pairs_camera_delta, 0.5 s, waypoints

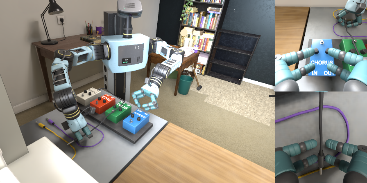R -236 207 771, 15 83 53, 62 35 -71, 14, tips 19 -15 109, 19 16 109, -19 15 109, -19 -15 109. L 10 80 808, -50 82 -27, -81 -34 48, 23, tips 19 20 109, 19 -20 109, -19 -20 109, -19 20 109. Base. Camera 1324, 6 -86 -50

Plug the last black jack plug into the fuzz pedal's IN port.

R: position x=+0 y=+2 z=+1 rotation rx=-0.1 ry=+0.0 rz=+0.0 grip=-14 thumb thumb_x=+0 thumb_y=+10 thumb_z=+0 index index_x=+0 index_y=-9 index_z=+0 middle middle_x=+0 middle_y=-1 middle_z=+1 ring ring_x=+0 ring_y=+1 ring_z=+1 | L: position x=+0 y=+0 z=+0 grip=-1 thumb thumb_x=+0 thumb_y=+0 thumb_z=+0 index index_x=+0 index_y=+0 index_z=+0 middle middle_x=+0 middle_y=+0 middle_z=+0 ring ring_x=+0 ring_y=+0 ring_z=+1
